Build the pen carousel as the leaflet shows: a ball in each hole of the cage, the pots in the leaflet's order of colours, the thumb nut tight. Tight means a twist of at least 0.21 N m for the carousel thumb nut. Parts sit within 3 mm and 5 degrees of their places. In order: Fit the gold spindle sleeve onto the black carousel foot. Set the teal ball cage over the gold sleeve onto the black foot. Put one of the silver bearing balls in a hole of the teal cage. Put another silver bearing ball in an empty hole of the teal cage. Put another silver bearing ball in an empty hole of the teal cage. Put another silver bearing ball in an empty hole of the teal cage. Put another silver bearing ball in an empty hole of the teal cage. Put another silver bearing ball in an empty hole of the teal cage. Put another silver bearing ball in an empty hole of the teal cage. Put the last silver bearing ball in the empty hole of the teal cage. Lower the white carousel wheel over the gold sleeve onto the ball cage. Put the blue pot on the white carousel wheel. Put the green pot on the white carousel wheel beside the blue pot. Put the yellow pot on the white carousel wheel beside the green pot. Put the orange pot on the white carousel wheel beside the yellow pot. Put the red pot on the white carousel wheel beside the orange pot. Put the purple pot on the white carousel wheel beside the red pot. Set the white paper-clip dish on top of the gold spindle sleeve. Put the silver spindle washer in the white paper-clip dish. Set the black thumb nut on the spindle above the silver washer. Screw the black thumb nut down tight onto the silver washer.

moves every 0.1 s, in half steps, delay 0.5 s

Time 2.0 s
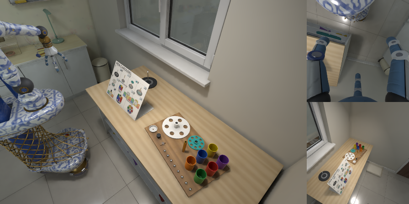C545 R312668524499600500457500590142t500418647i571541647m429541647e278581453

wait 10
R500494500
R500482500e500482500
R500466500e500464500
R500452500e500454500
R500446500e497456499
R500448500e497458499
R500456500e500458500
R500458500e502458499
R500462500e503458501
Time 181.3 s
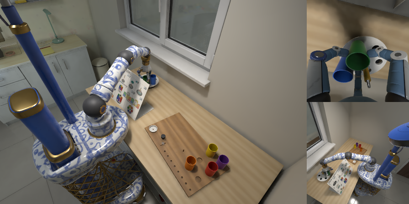C545 R486711532498600499457500590047t500468635i527516634m473517634e460620461

R515498500500474500500
R513498501500478500500
R509500501500486500500
hold
hold
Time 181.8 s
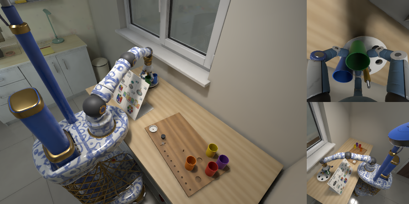C545 R490711532498600498434500575047t500468635i527516634m473517634e462623461

R500498500t500505498i494497498m506497498
Rt500501499i498499499m502499499
Rt500499501i500500501m500500501
R500498500t500498502i501501502m499501502
Ri501501503m499501503
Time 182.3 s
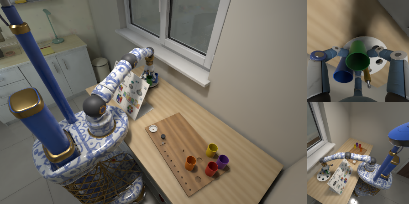C545 R492711532498600498426500567047t500468635i527516634m473517634e463624461

Rt500498503i502501504m498501504
Rt500497503
hold
R500496500i501501501m499500501
R499484498t500499499i501501500m498500500
R501468497i501501500
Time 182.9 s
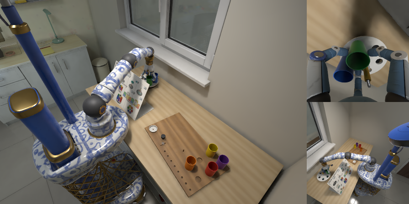C545 R492710532498600498426500567053t500465638i530518638m470518638e463624461

R505460487500502500500i501500500
R514460472500506500500t500498502i503501502m497501502
R529468445500512500500t500499502
R545478420500516500500i502501502m498501502
R551486409500518500500
R553492404500518500500
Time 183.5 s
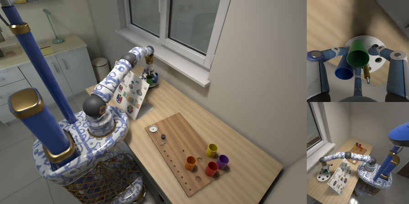C545 R492706532499600498426500567057t500463639i532519639m468518639e463620459

R553496404498516501500t500499500
R556498405497516499500
R557498404497516499500e514464457
R554498406498514501500
R555500403500514500500
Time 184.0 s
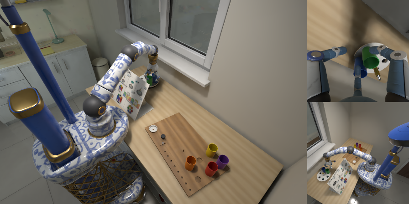C545 R502700514499600499435500576062t500462641i534520641m465520641e469602447

R555502403500516500500
R556502405498516501500
R554502406498514501500
R556502405499514498500
R554502406499514498500
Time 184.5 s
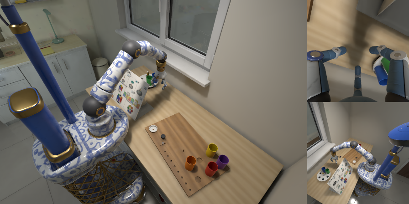C545 R517699488499600499447500585063t500461641i534520641m466520641e474592434

R554502406500514500500
R555502403500514500500
R555502403500514500500
R554504406498514501500
R556504405498516501500
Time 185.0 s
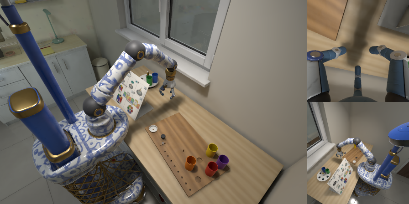C545 R531700463500600499459500591063t500461641i534520641m466520641e480589422

R557504402499516498500
R555504403499514498500
R554504406499514498500
R554504406499514498500
R553504404500514500500
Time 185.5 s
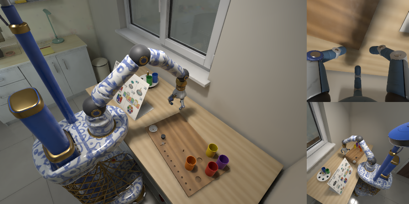C545 R546701437499600499471500596063t500461641i534520641m466520641e487590410

R555504403502516499500
R557506402501516497500
R555506403499516498500
R555506403499516498500
R555506403499516498500
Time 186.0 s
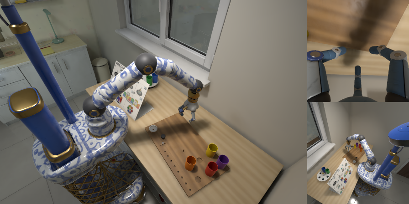C545 R560702412499600499484501599063t500461641i534520641m466520641e494595398

R553508404499516498500
R551510409499516498500
R546514420499516498500
R533520440499512498500
R518524466
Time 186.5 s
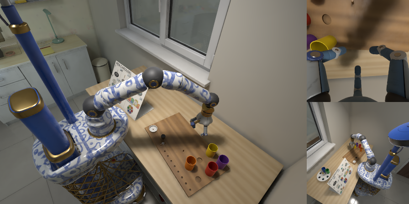C545 R575704386499600500499500600063t500461641i534520641m466520641e502607386

R508514488
R505504496
R502500499
R500500500
R501502502
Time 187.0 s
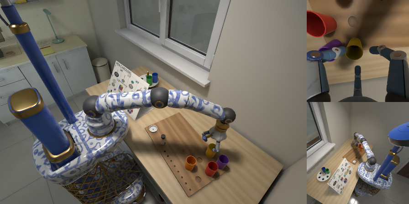C545 R586707366500600500511500599063t500461641i534520641m466520641e508626378

R501514502
R500528500
R500534500
R501532502t500502499i497498497m503499497
R501522502t500505494i496497494m505498494
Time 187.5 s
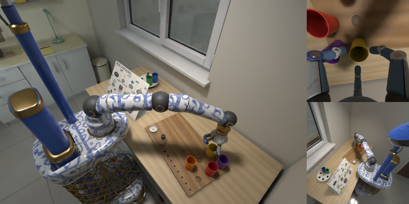C545 R587709366500600500511500599063t500461641i534520641m466520641e508627377

Ri496498494m504498494
Ri496498494m504498494
R500500500i496498496m504498496
Rt500501499i496497498m504497498
Rt500502498i500500501m500500501
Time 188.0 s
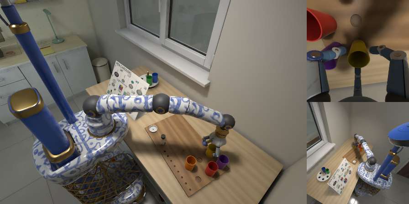C545 R587716366500600500511500599060t500462640i533519640m467519640e509631377

Rt500503500i498499499m502499499
Rt500502502i494498497m505497497
Rt500504502i491495495m509495495
Rt500505500i490495496m509495496
R500496500t500506499i492496497
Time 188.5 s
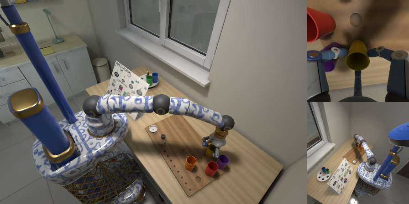C545 R587717366500600499511500599050t500465635i528516633m472516634e509631377

R498482501t500506498
R499466503
R492454512502498499500
R484450524502496499500
R469452550502494499500
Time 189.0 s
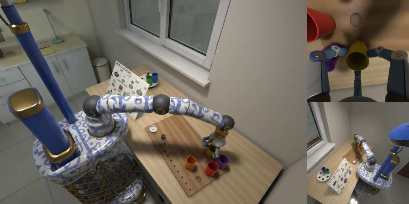C545 R587717366500600499511501599048t500466637i527515633m473515633e509631377

R454456576502490499500e467402544
R445460591501488497500
R442464594499490498500
R442466594500490500500
R442466594502490499500
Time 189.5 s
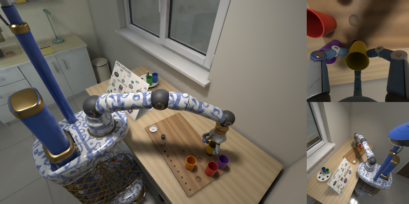C545 R584707369501600500509500600048t500467637i527515633m473515633e505617380

R442466594502490499500
R441464597500490500500
R443466596500490500500
R442466594502490499500
R442466594502492499500t500507497i492497497m508497497
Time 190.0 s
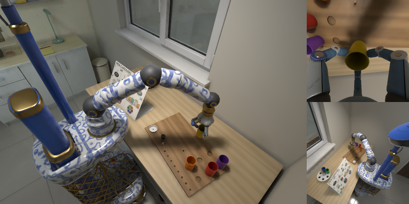C545 R570697393504600501500499600048t500467637i527515633m473515633e494594392

R442466594500492500500
R442468594500490500500
R441470592502490499500
R441470592502490499500
R440468595500492500500
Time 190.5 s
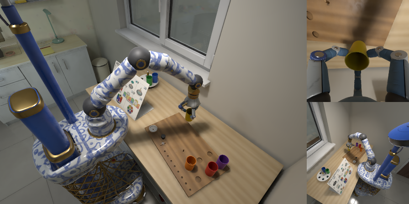C545 R554688418506600502491498600048t500467637i527515633m473515633e481582402

R440468595499492498500
R439470593501490497500
R440472595501490497500
R442472594502492499500
R442472594502492499500
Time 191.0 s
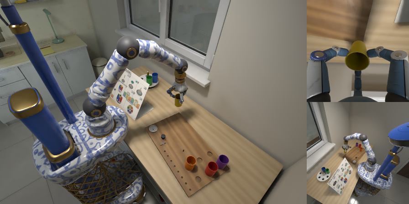C545 R539680443507600503483498598047t500467636i527515633m473516633e470576410

R443470596501490497500
R441472597499490498500
R441474597499490498500i492497498m507496498
R443476596501490497500
R443476596501490497500
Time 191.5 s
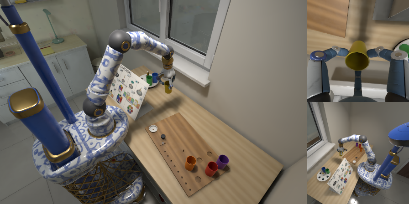C545 R523672469509600504475498597047t500467636i527515633m473516633e462574417

R443480596501492497500
R441482597501492497500
R438488595501490497500
R435496593501488497500
R431512588501488497500
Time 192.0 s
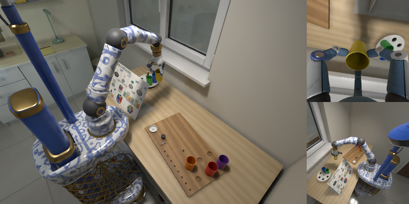C545 R508665494511599504466500594048t500467636i527516633m473516633e458578428

R427528579503490497500
R429552563503490497500
R436574549501490497500
R451594534501492497500
R465602521501494497500
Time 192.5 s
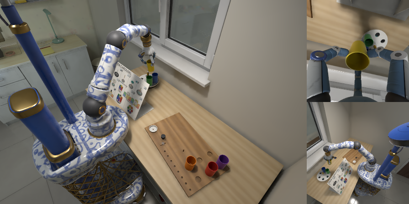C545 R491662520513599505458501591048t500468636i527516633m473516633e453587443

R478604509
R489600505
R496578502
R500550500
R499524498
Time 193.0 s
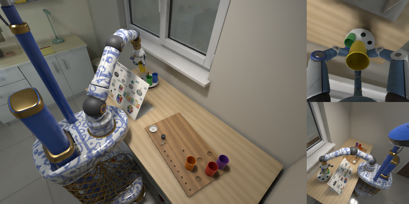C545 R475681533515599506451502587048t500468636i527516633m473516633e448597454

hold
hold
hold
R505510502501500502500
R509522505
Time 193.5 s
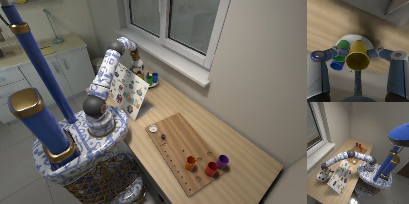C545 R473701534515599507450502587048t500468636i527516633m472516633e448604458

R512526508501500502500
R510524509501500502500
R506520504
R503514501
R498508496
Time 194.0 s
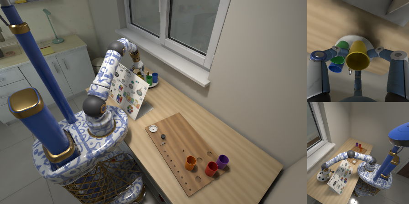C545 R474704535515599507450501587048t500468636i527516633m472516633e449605459

R496504495m508497498
R496502495499500503500
R497504497497500503500
R503506503492500508500
R510506509488500514500
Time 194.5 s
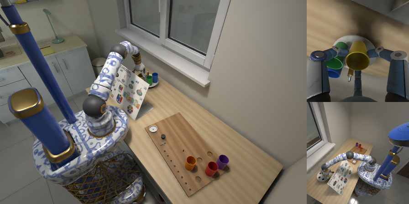C545 R475708536514599507450501587048t500468636i527516633m472516633e451609460

R514506512487500516500
R513506510488500514500
hold
R503502501499500503500
hold
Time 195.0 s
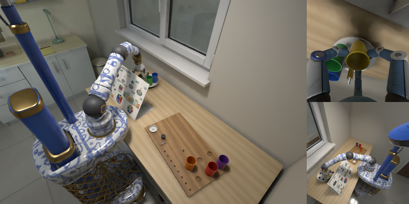C545 R475710536508600502450502586048t500468636i527516634m473517634e453614462

hold
hold
R505498496500490500500
R508498492500482500500
R511498489500476500500
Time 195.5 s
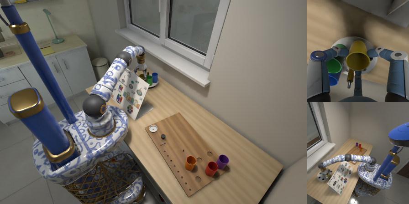C545 R477711537502600497450503586048t500468636i527516634m473517634e455623464

R511498489500474500500
R511500489500472500500
R513500490500472500500
R515498489500470500500
R516498491500470500500
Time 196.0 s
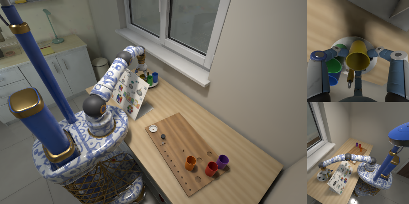C545 R478710536502600497440503580048t500468636i527516634m473517634e456621463

R516498491500468500500
R516500491499468498500
R518500492499468498500
R518500492500468500500
R517500495500470500500
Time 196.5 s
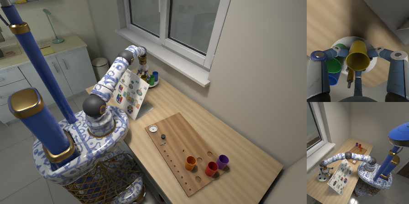C545 R481710533502600498421503561048t500468636i527516634m473517634e460619461

R518498497500470500500
R518498497500470500500
R516498497500470500500
R516500497499472498500
R515500500499474498500
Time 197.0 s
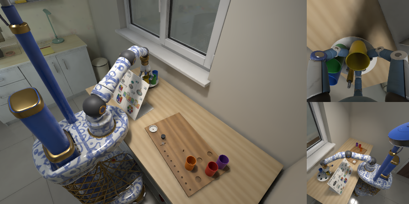C545 R486710532503600499407503536048t500468636i527516634m473517634e463618459

R515498500500476500500
R513498501500480500500
R508500499500488500500
R502500499m508495497
hold
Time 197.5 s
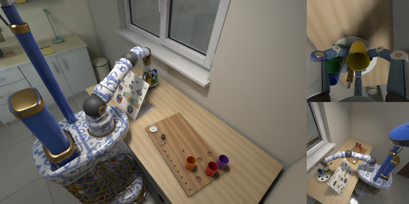C545 R490710531504600500401504510048t500468636i527516634m473517634e466620458

hold
R500498500t500503499i496498499m504498499
Rt500501500i499500500m501500500
Rt500499500i501500501m499501501
Rt500498502i501501502m499501502
